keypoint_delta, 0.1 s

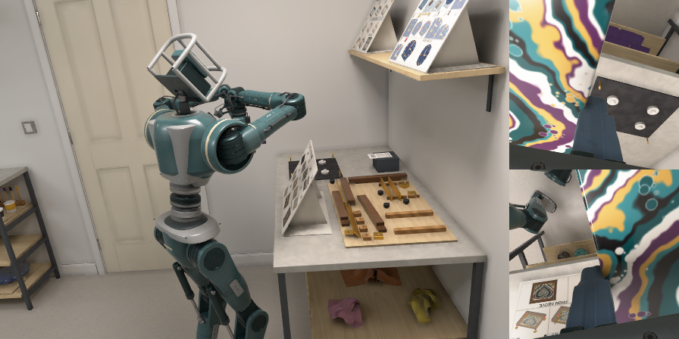R -101 455 1662, 0 100 0, 2 0 100, 0. L -99 455 1920, 35 94 0, 1 -1 100, 0. Base. Camera 770, -3 33 94, 99 11 0

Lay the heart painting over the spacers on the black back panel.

R500499499500501497500501506 L500499499 B504503500
